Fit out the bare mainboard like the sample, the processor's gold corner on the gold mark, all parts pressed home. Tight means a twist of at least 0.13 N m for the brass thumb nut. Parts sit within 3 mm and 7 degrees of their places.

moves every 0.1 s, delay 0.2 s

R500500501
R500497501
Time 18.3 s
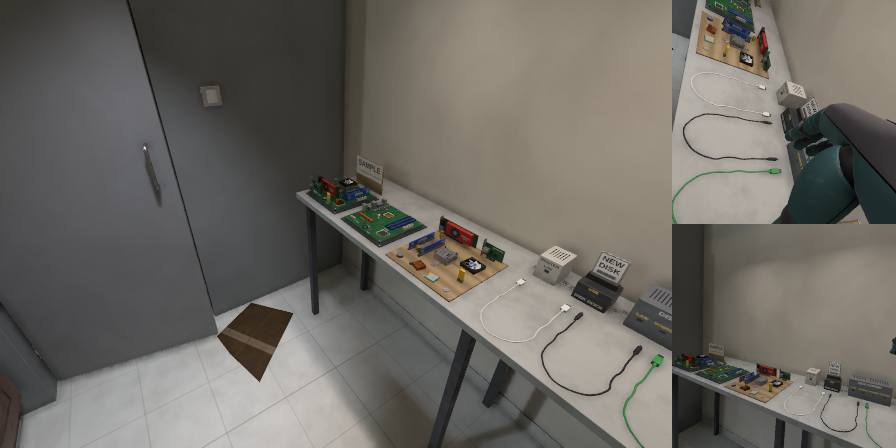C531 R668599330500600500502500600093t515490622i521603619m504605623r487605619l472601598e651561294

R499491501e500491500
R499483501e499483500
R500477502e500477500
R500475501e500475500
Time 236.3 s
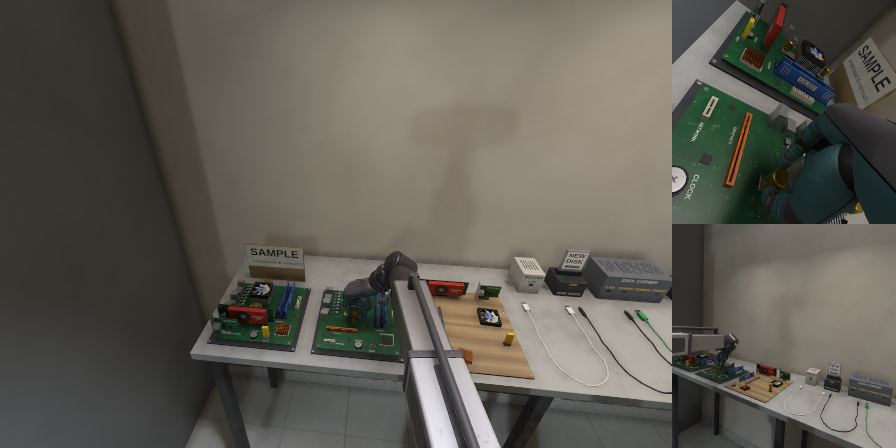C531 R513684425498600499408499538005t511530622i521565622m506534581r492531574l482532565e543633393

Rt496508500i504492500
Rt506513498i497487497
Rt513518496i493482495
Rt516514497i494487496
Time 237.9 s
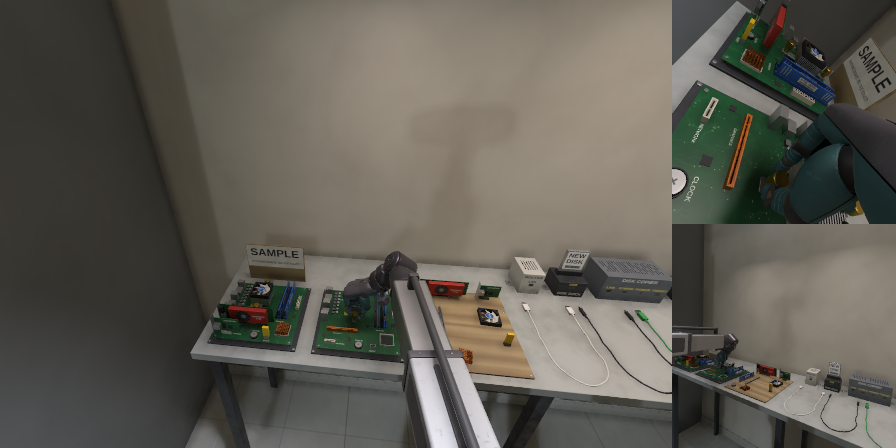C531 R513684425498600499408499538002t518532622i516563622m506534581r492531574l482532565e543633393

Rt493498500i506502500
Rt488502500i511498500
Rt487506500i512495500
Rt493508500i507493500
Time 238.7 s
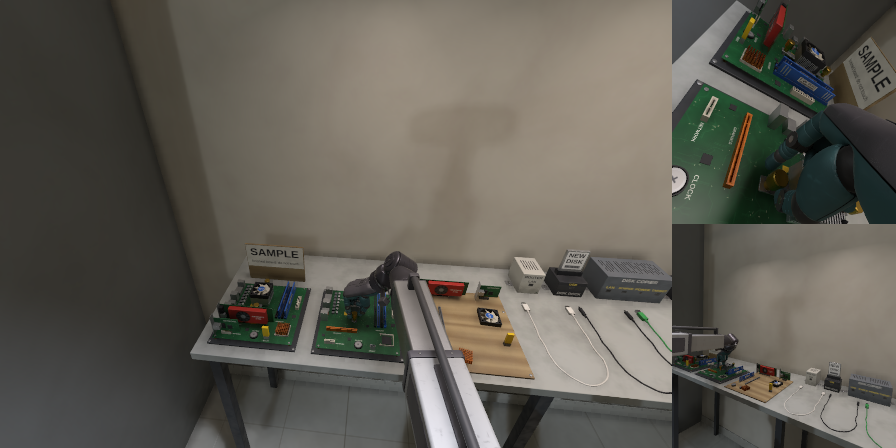C531 R513684425498600499408499538000t506537622i526555621m506535581r492531574l482532565e543633393

Rt515514496
Rt515515494
Rt513517493i495486495
Rt513518492i495485494
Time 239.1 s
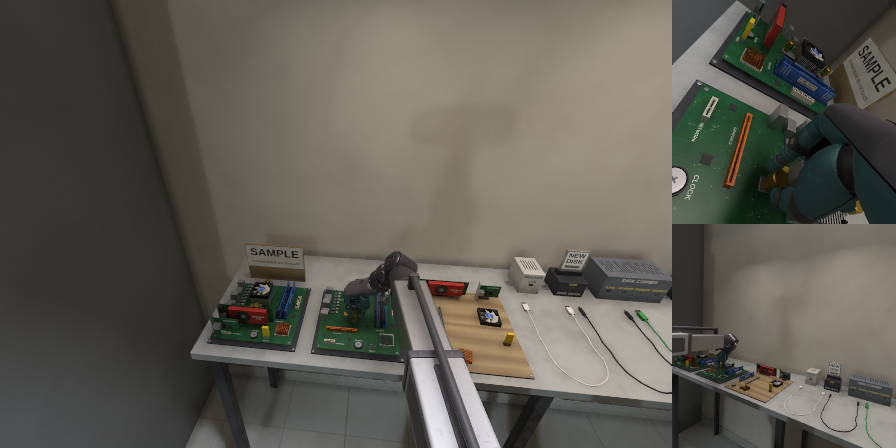C531 R513684425499600499408499538000t509535623i525556622m506535581r492531574l482532565e543633394

Rt512519491
Rt511521491i499483494
hold
Rt507521491
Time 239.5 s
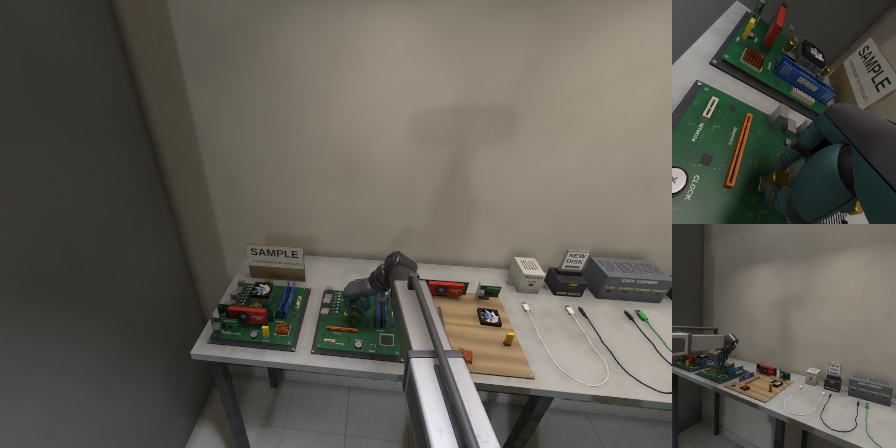C531 R513684425498600499408499538000t516534623i518560622m506534581r492531574l482532565e543633394

Rt501499499i498503500
Rt500495499i498506500
Rt499495499
Rt495497500i504503500
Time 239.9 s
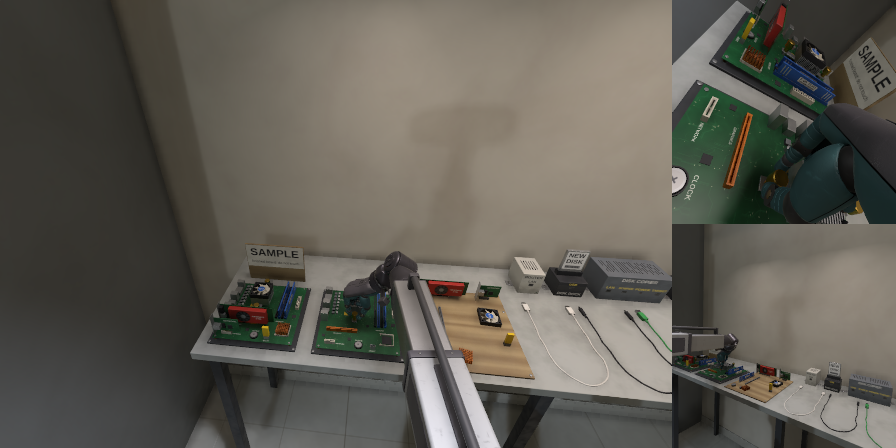C531 R513684425498600499408499538001t518532622i516563622m506534581r492531574l482532565e543633393

Rt489501500i509499500
Rt486505500i512496500
Rt489507500i509494500
Rt498509499i502491499
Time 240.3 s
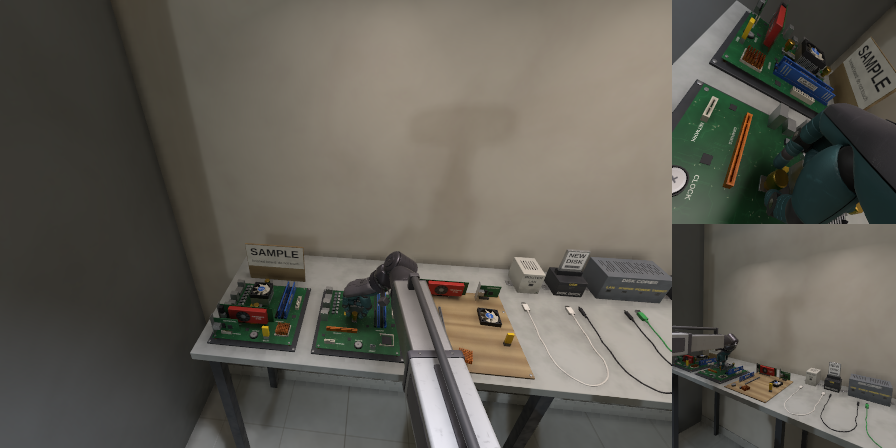C531 R513684425498600499408499538001t505532622i526563622m506534581r492531574l482532565e543633393

Rt508514498i496486497
Rt513518495i492482494
Rt515513497i494488496
Rt515513496
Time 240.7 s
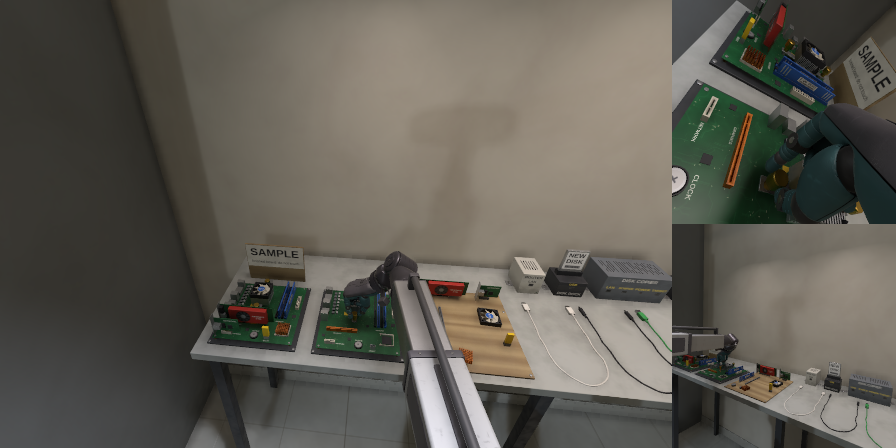C531 R513684425498600499408499538000t505537622i524555621m506535581r492531574l482532565e543633393

Rt515515495
Rt514517493
Ri496486495
Rt513519492i496485494
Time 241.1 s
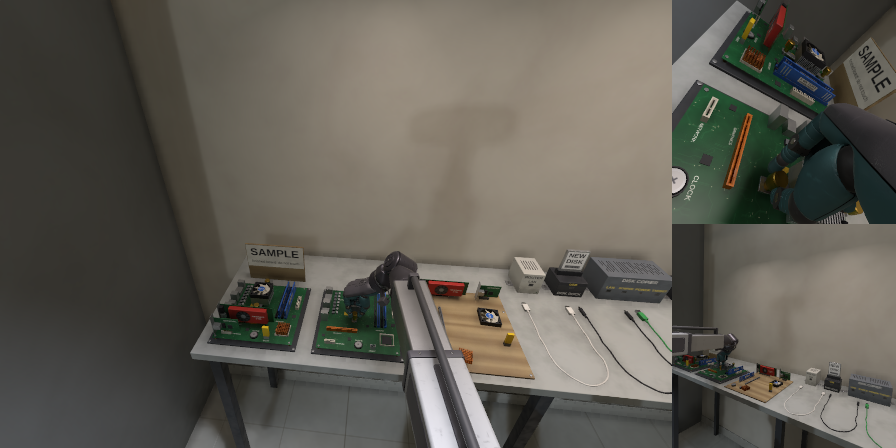C531 R513684425499600499408499538000t509535623i523557622m506535581r492531574l482532565e543633394

Rt513520491
hold
hold
Rt503499499i497502500
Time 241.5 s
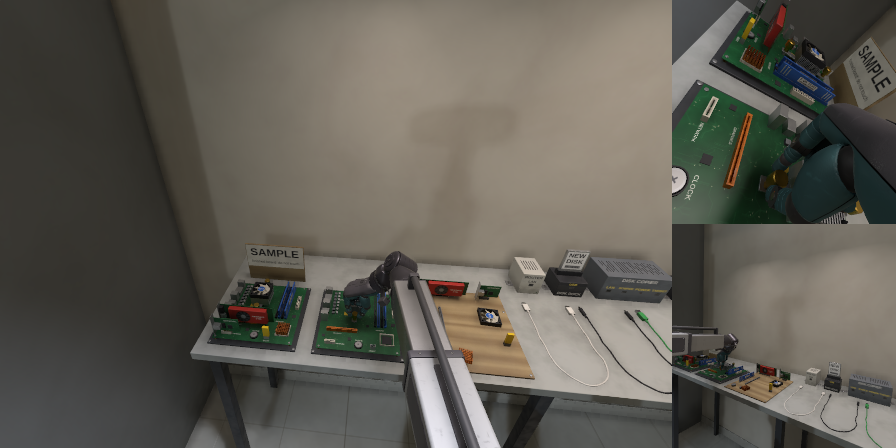C531 R513684425499600499408499538000t515534623i519560622m506534581r492531574l482532565e543633394

Rt502496499i497505500
Rt501495499i497505500
Rt497497500i501504500
Rt492499500i507501500
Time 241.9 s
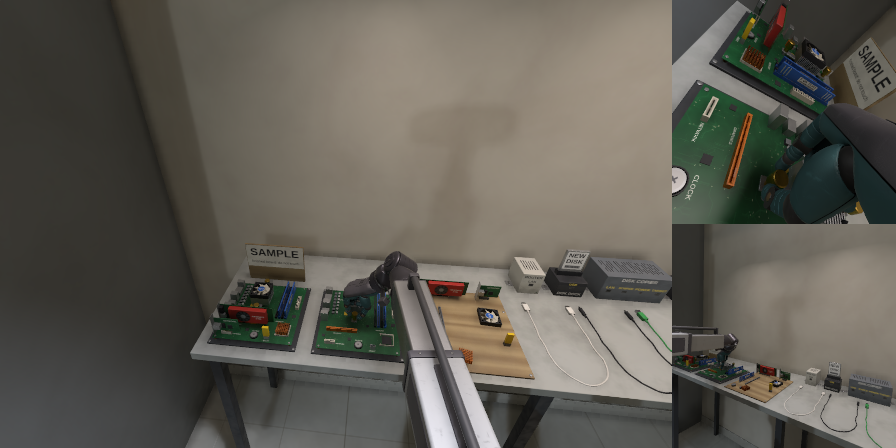C531 R513684425498600499408499538003t518531622i516564622m506534581r492531574l482532565e543633394

Rt487503500i511497500
Rt487506500i511494500
Rt494508500i505493500
Rt504512499i498488498
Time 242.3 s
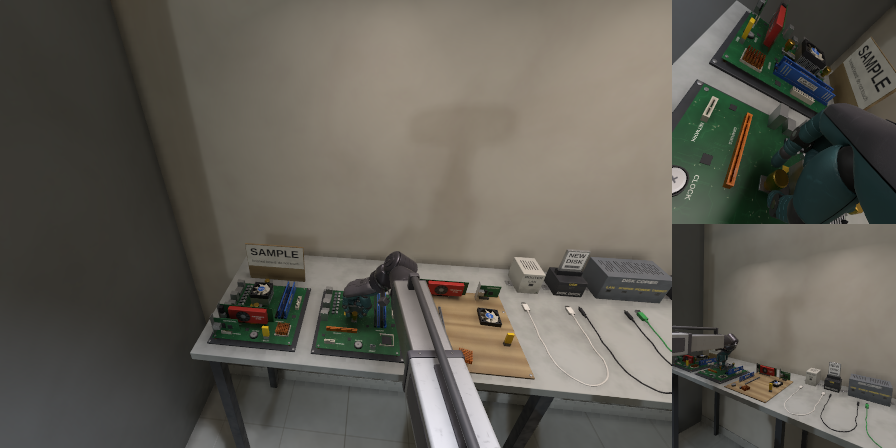C531 R513684425498600499408499538001t505532622i527563622m506534581r492531574l482532565e543633393

Rt512517496i493483495
Rt513518495i493483494
Rt515513496i495489496
Rt515514496
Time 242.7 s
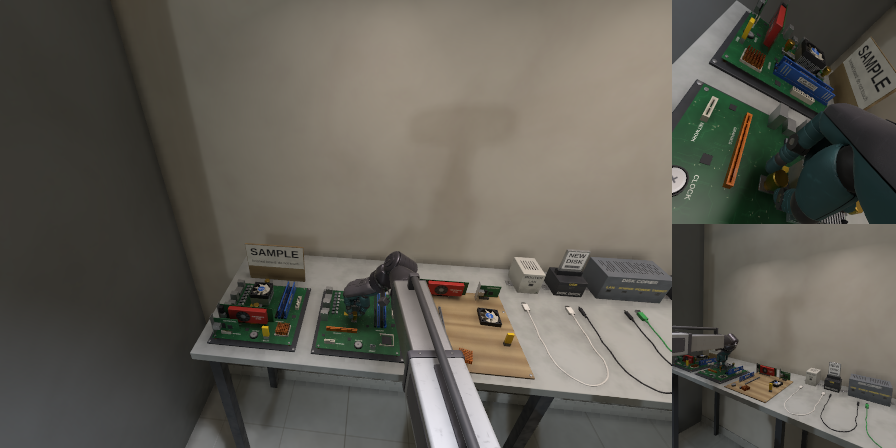C531 R513684425498600499408499538000t505537622i525555621m506535581r492531574l482532565e543633393

Rt515515494i495488495
Rt515517493
Rt514518492i496485494
Rt513519491
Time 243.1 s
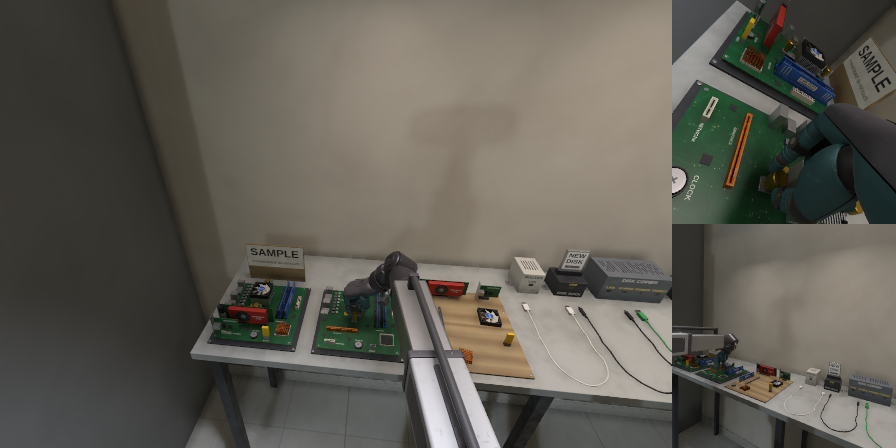C531 R513684425499600499408499538000t509535623i522559622m506535581r492531574l482532565e543633393

Rt511520491
hold
hold
Rt502498499i497504500
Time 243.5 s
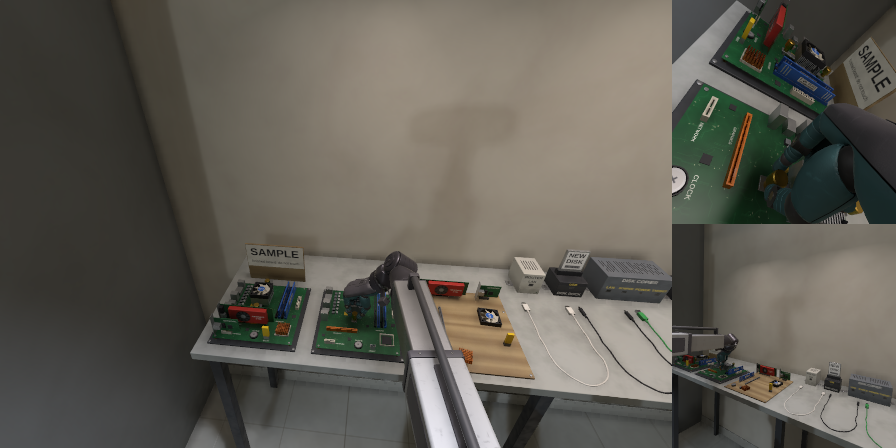C531 R513684425498600499408499538000t516534623i519560622m506534581r492531574l482532565e543633394

Rt502495499i497506500
Rt500495500
Rt494498500i504502500
Rt489502500i510499500
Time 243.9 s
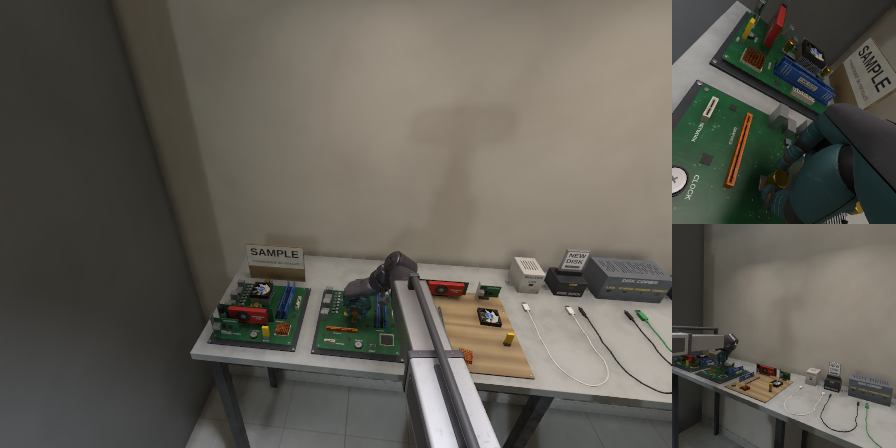C531 R513684425498600499408499538005t517530622i516565622m506534581r492531574l482532565e543633393

Rt487505500i512495500
Rt491507500i508494500
Rt500510499i501490499
Rt509515497i494485496
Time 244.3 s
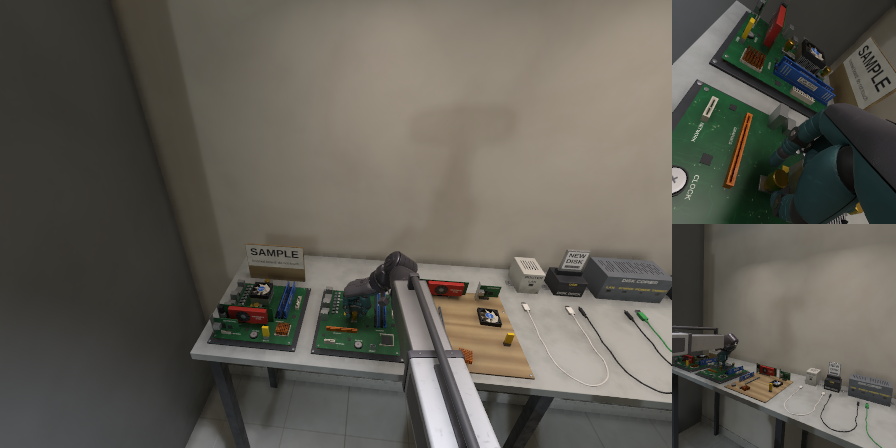C531 R513684425498600499408499538000t503535622i529560622m506534581r492531574l482532565e543633393

Rt513518495i492482494
Rt515513497i495488496
Rt515514496i496489496
Rt515515495
